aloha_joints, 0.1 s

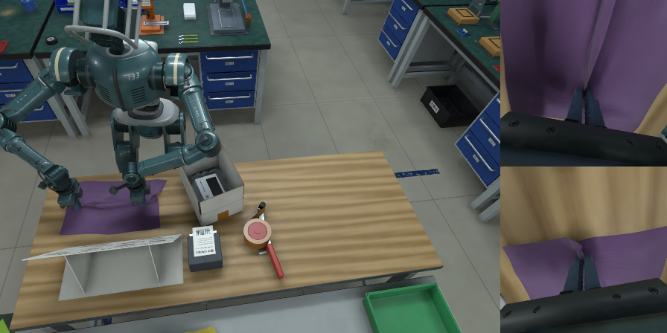R joints 69 43 -91 100 71 -78 -40, 440 -189 13, 1 -1 -100, -99 -16 -1, 5. L joints 73 26 -98 99 -108 77 -5, 414 71 13, 0 0 -100, -99 -16 0, 6. Torso joints 404. Base. Camera 1103 461 1167, -61 4 -79, -1 100 5
[1.277, 0.460, -1.715, 1.727, -1.883, 1.345, -0.091, 0.06, 1.196, 0.754, -1.586, 1.749, 1.233, -1.362, -0.697, 0.05, 0.404, 0.000, 0.000, 0.000]

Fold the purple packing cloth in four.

[1.274, 0.459, -1.717, 1.724, -1.885, 1.342, -0.092, 0.01, 1.195, 0.750, -1.588, 1.742, 1.232, -1.362, -0.699, 0.07, 0.404, 0.000, 0.000, 0.000]
